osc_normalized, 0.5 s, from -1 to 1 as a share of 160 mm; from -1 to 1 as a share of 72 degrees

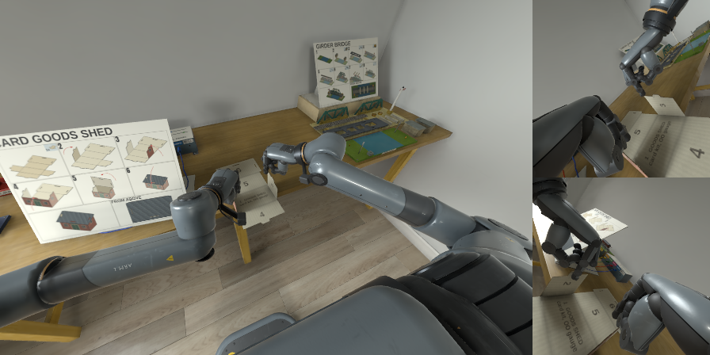R 530 -191 105, 30 22 -93, 74 56 38, 0, tips 23 44 81, 24 48 124, 6 44 75, -13 40 66. L 495 -68 90, 34 -21 -92, -80 45 -40, 0, tips 24 -44 81, 23 -47 124, 6 -44 75, -13 -40 67. Base. Head -21 46. Camera 125 -29 520, 65 -25 -72, -36 -93 0

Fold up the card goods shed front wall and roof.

[0.575, 0.161, 0.197, -0.086, 0.134, -0.107, 1.00, 0.000, 0.000, 0.000, 0.000, 0.000, 0.000, 0.000, 0.000, 0.000, 0.000, 0.000, 0.000, -0.450, -0.231, -0.127, 0.012, 0.017, 0.097, 1.00, 0.000, 0.000, 0.000, 0.000, 0.000, 0.000, 0.000, 0.000, 0.000, 0.000, 0.000, 0.000, 0.000, 0.000, 0.000, 0.000, 0.000]
